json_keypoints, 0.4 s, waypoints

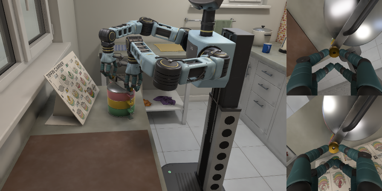R 547 -77 178, 0 0 -100, 44 90 0, 19, tips 18 -19 129, 19 17 130, -19 5 126, -19 -5 126. L 413 101 179, 0 0 -100, -45 -89 0, 20, tips 19 18 130, 19 -18 130, -19 -8 128, -19 8 128. Base. Camera 441 1114 636, -7 -90 -44, -100 6 2
{"right": {"points": [547.0, -77.1, 298.0, 538.0, -94.2, 178.0, 555.3, -59.4, 178.0], "thumb": [18.1, -18.6, 129.1], "index": [18.6, 16.5, 129.8], "middle": [-18.6, 5.2, 126.2], "ring": [-18.6, -4.8, 126.3]}, "left": {"points": [412.7, 101.2, 299.2, 403.9, 83.4, 179.2, 421.8, 119.2, 179.3], "thumb": [18.6, 17.9, 130.2], "index": [18.6, -18.3, 130.3], "middle": [-18.6, -7.5, 127.6], "ring": [-18.6, 7.5, 127.7]}, "base": [0.0, 0.0, 0.000]}

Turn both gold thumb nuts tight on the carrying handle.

{"right": {"points": [530.6, -87.2, 298.6, 518.3, -87.1, 178.6, 542.8, -86.8, 178.6], "thumb": [18.6, -1.0, 122.6], "index": [18.6, -11.8, 115.4], "middle": [-18.6, -12.2, 116.4], "ring": [-18.6, 12.6, 116.0]}, "left": {"points": [427.8, 110.5, 299.5, 415.6, 110.5, 179.5, 439.9, 110.6, 179.5], "thumb": [18.6, 5.3, 125.9], "index": [18.6, 0.9, 122.8], "middle": [-18.6, 4.3, 122.3], "ring": [-18.6, -4.2, 122.5]}, "base": [0.0, -0.1, 0.001]}
